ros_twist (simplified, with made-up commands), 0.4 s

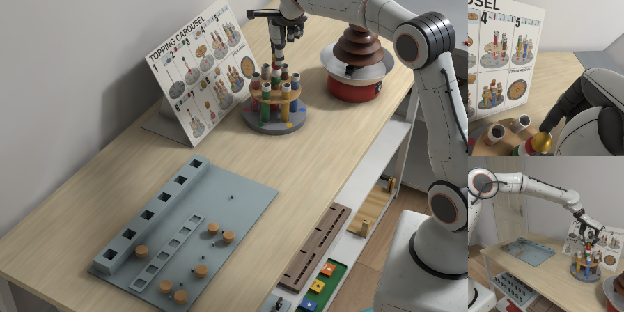R 642 -420 217, -1 0 -100, 45 -89 -1, 16, tips 20 40 177, 22 92 179, 9 63 99, -14 59 88, -31 58 80. Base. Camera 114 1178 1290, 29 -70 -66, -92 -39 0

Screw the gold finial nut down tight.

twist: {linear: {x: 0.000, y: 0.000, z: -0.001}, angular: {x: 0.00, y: 0.00, z: 0.00}}
gripper: {position: 0.002}
thumb: {thumb_x: -0.047, thumb_y: 0.029, thumb_z: 0.001}
index: {index_x: 0.044, index_y: -0.027, index_z: 0.000}
middle: {middle_x: 0.000, middle_y: 0.000, middle_z: 0.000}
ring: {ring_x: 0.000, ring_y: 0.000, ring_z: 0.000}
little: {little_x: 0.000, little_y: 0.000, little_z: 0.000}
cmd_vel: {linear: {x: 0.000, y: 0.000}, angular: {z: 0.000}}
